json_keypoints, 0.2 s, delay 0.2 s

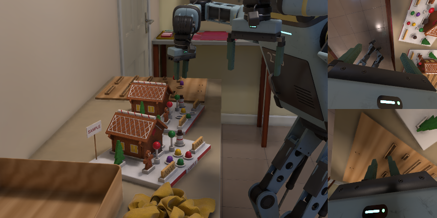R 369 -324 93, 3 -7 -100, 95 30 0, 30. L 401 271 265, 0 0 -100, 64 -77 0, 110. Base. Camera 920 1105 501, -30 -89 -34, -95 32 -1
{"right": {"points": [366.3, -316.2, 212.6, 345.3, -331.9, 92.8, 393.4, -316.8, 93.0]}, "left": {"points": [400.7, 271.7, 384.8, 442.5, 221.4, 265.0, 359.4, 321.4, 264.6]}, "base": [0.0, 0.0, 0.000]}

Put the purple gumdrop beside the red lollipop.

{"right": {"points": [328.3, -408.4, 209.2, 302.9, -422.6, 90.1, 353.2, -425.2, 90.3]}, "left": {"points": [400.6, 271.7, 384.9, 442.4, 221.4, 265.1, 359.3, 321.4, 264.7]}}
